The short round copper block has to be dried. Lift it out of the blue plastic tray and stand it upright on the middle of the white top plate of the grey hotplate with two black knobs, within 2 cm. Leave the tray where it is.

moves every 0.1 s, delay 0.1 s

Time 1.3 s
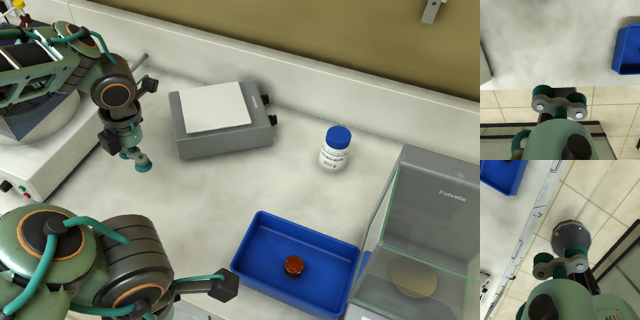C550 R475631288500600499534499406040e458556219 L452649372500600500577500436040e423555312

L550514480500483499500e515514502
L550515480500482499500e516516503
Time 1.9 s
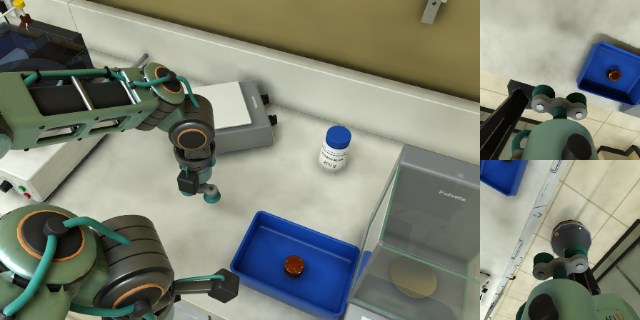C550 R475631288500600499534499406040e458556218 L483659359499600500595501469040e432565314

L547524482500483499500
L546526482500483499500
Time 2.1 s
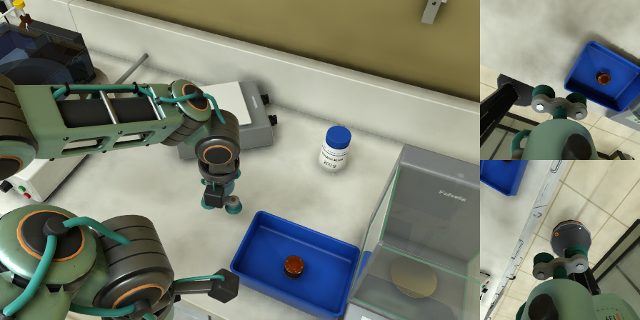C550 R475631288500600499534499406040e458556218 L493663355499600500598501481040e436570317

L545529482500484499500
L543532483500485499500
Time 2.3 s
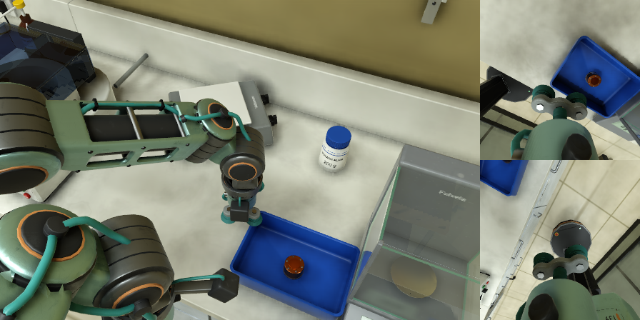C550 R475631288500600499534499406040e458556218 L502669352499600500600501493040e440576319

L539535484500485499500
L535536486500485499500
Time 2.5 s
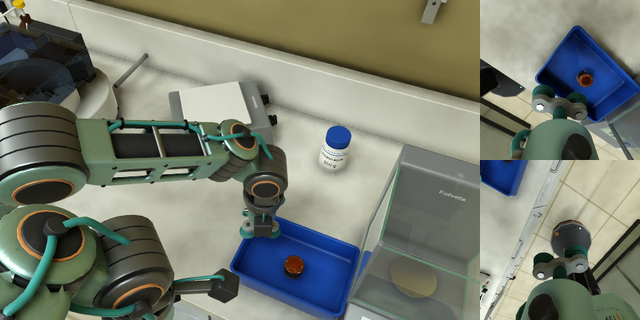C550 R475631288500600499534499406040e458556218 L511675348499600499600501504040e444585321

L528535489501486499500
L520533493501487499500
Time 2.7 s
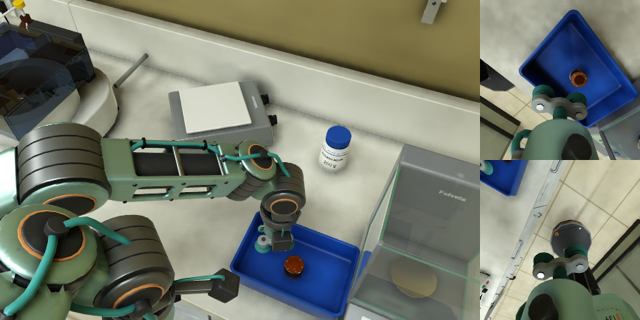C550 R475631288500600499534499406040e458556218 L518683345499600499599501514040e448594323

L513527496500491499500
L507521498500496499500
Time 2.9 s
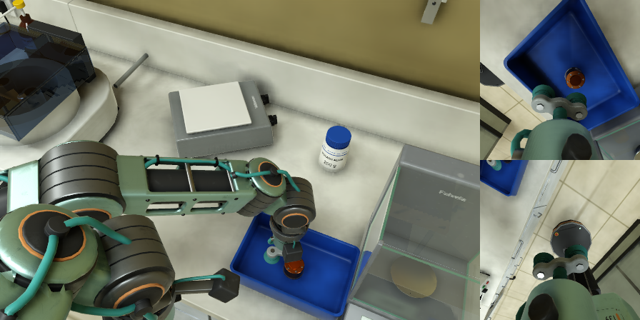C550 R475631288500600499534499406040e458556218 L522689344499600500597501523040e450602323

L504513499
hold
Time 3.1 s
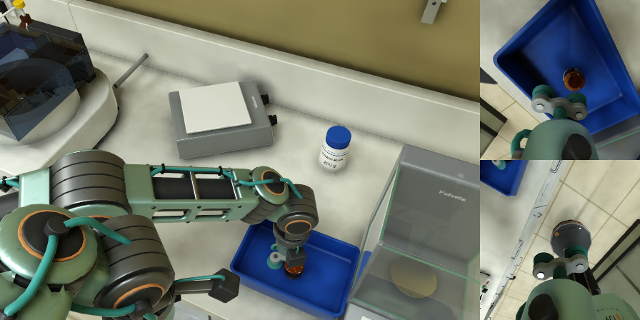C550 R475631288500600499534499406040e458556218 L523693343499600500597501525040e451608324

hold
hold
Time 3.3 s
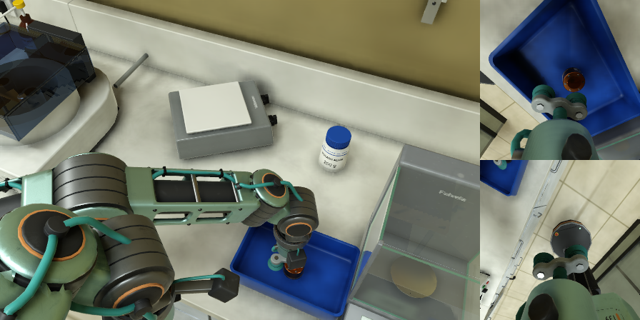C550 R475631288500600499534499406040e458556218 L523694343500600500597500525040e452609324

L499506503
L499512505
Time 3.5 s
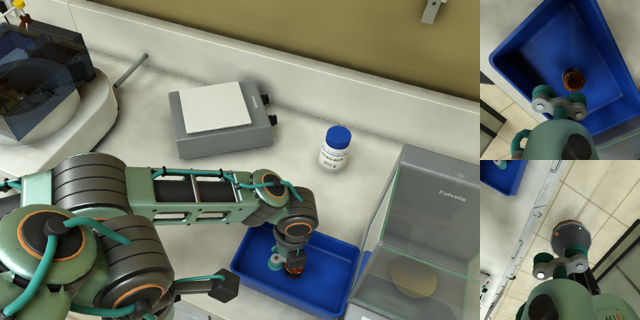C550 R475631288500600499534499406040e458556218 L523694343500600500597500525040e452609324

L500517506
L500518505500500500460
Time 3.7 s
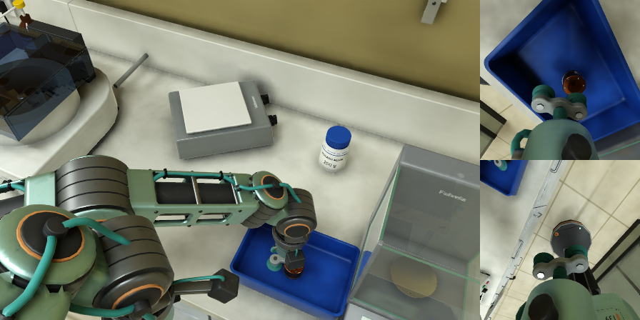C550 R475631288500600499534499406040e458556218 L523697345500600500597500525040e452611324

L499519503
L500516501
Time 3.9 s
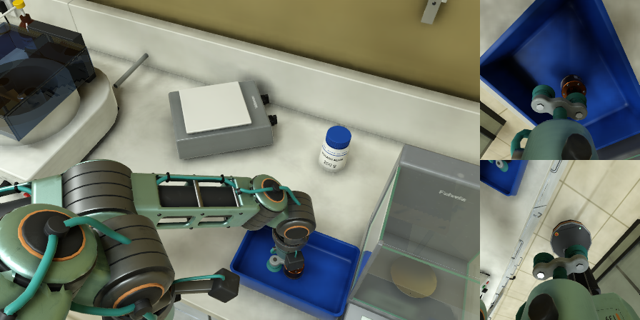C550 R475631288500600499534499406040e458556218 L523701346499600500597501525040e452614325

L500513500
L500511500
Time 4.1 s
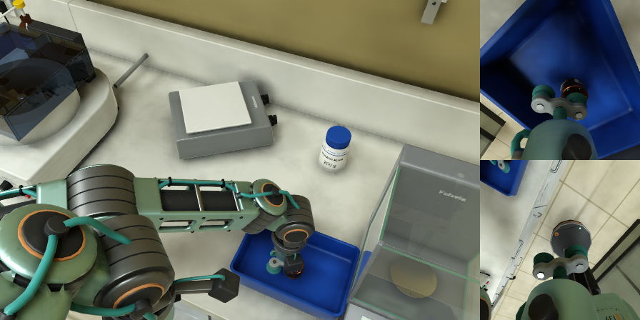C550 R475631288500600499534499406040e458556218 L523704346499600500597501525000e452617326

L500508500
L500504500
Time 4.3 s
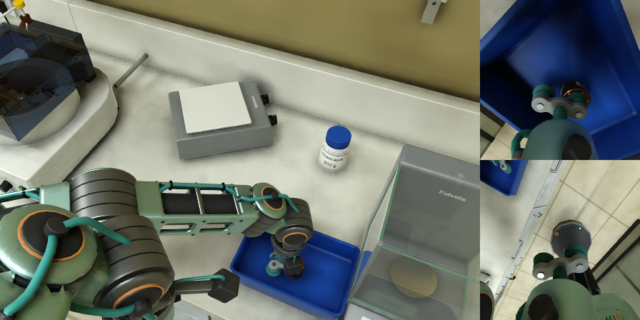C550 R475631288500600499534499406040e458556218 L523706346500600500597500525000e452620326

L499504499
hold
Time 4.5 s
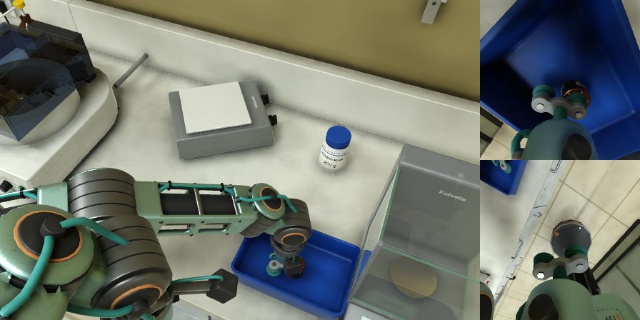C550 R474631288500600499534499406040e458556219 L523706346502600501597498525000e452619326

hold
L499497500500498502500
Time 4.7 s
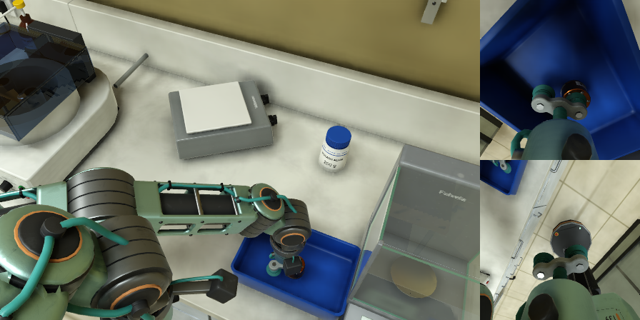C550 R474631288500600499534499406040e458556219 L523706346502600501597498525000e452619325

L499488500500497502500
L500475500500496501500
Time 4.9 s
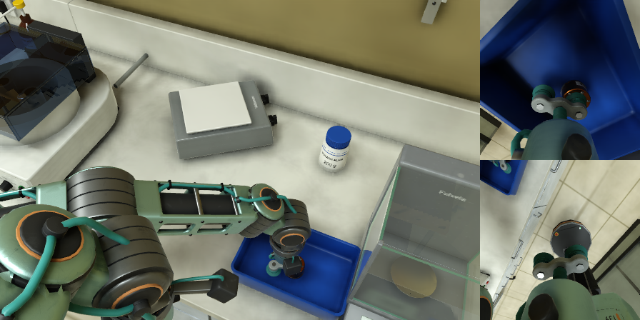C550 R475631288500600499534499406040e458556219 L523706346503600501596497526000e452618325

L498463500500495501500
L496452504501495501500
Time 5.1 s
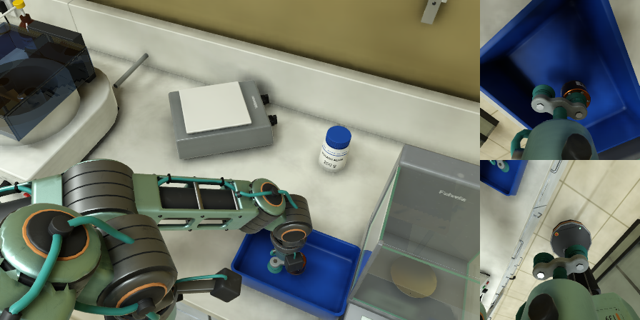C550 R475631288500600499534499406040e458556218 L524701346504600502596496529000e452613325

L493448509501495501500
L490452520501495501500
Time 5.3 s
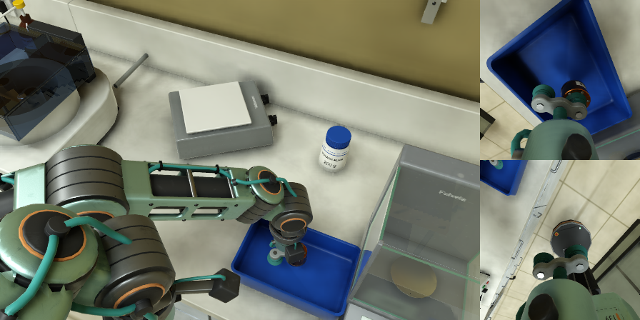C550 R475631288500600499534499406040e458556219 L523691347505600503594494533000e451605324

L486460531500495501500
L482470540500494501500e489480516
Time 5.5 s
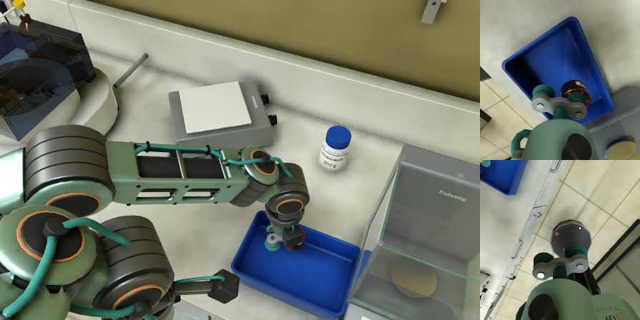C550 R475631287500600499534499406040e458556218 L520681352506600505593492536000e448597324

L479477545500494501500
L478484547500494501500
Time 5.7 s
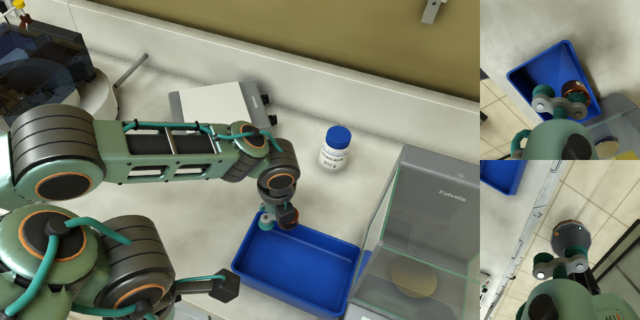C550 R475631288500600499534499406040e458556218 L517676360508600505591491540000e446591327

L478488548501494501500
L478492548501495501500
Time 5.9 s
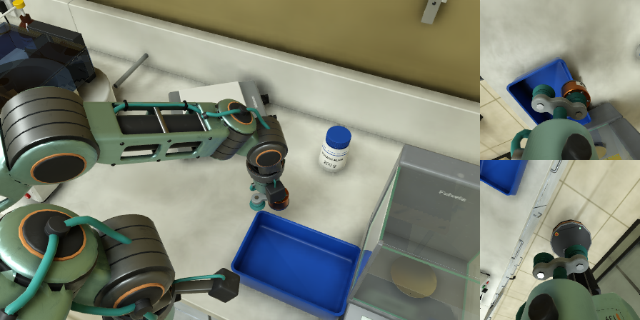C550 R475631288500600499534499406040e458556219 L512673370508599506589490544000e443588331

L477494548501494501500
L477496548500494500500
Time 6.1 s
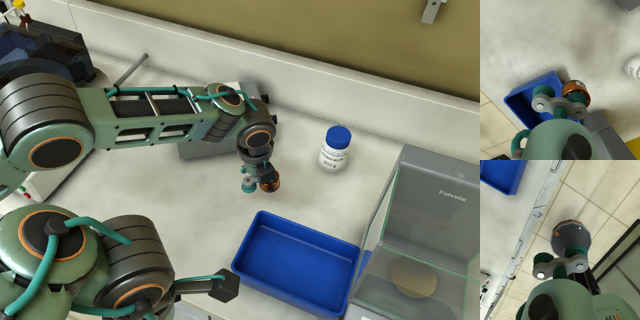C550 R475631288500600499534499406040e458556218 L508672380509599508588488547000e441587336

L477497548500494500500
L477498548500495501500
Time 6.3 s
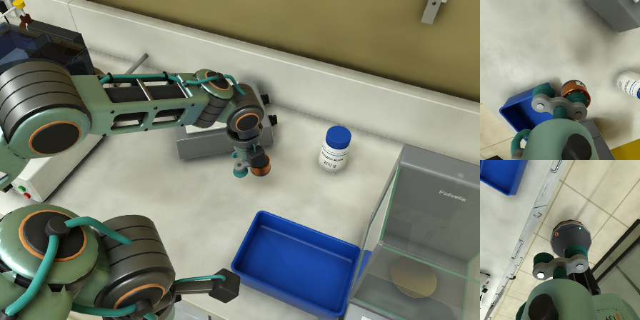C550 R475631288500600499534499406040e458556218 L503671390511599509585486550000e438587341

L477499548500494501500
L478500548500494501500
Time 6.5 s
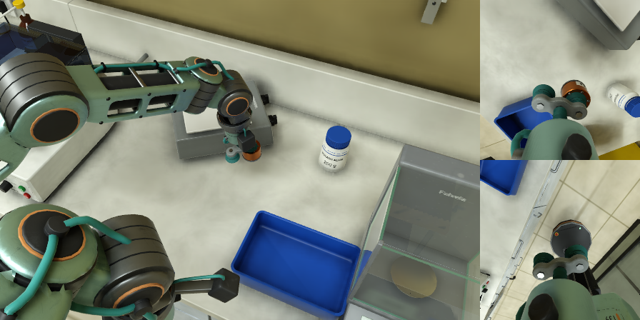C550 R475631288500600499534499406040e458556218 L498671401511599511583485553000e436587346

L478501548500494500500
L477502548500495500500
